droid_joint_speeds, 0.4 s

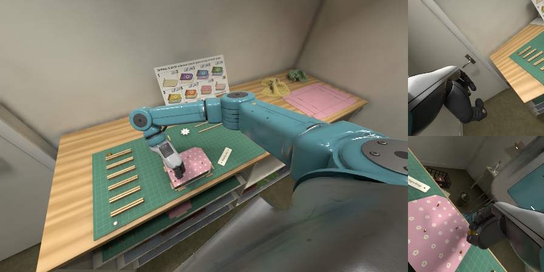R joints 76 22 -85 78 103 -106 -124, 404 -130 86, 0 0 -100, -100 -7 0, 12, tips 16 33 124, 25 60 125, 7 61 125. L joints 77 94 -31 121 95 -91 29, 362 417 407, 0 0 -100, -100 0 0, 13, tips 17 -27 107, 17 -67 108, 6 -44 74. Torso joints 336. Base. Head -37 47. Camera 122 -48 571, 54 -41 -73, -60 -80 0

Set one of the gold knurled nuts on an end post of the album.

[0.30, -0.33, -0.65, 0.07, -0.03, 0.07, -0.80, 1.00, 0.000, 0.000, 0.000, 0.000, 0.000, 0.000, 0.000, 0.000, 0.000, 0.00, 0.00, 0.00, 0.01, 0.00, 0.00, 0.00, 0.86, 0.000, 0.000, 0.000, 0.000, 0.000, 0.000, 0.000, 0.000, 0.000, 0.002, 0.000, 0.000, 0.000, 0.00, 0.00]
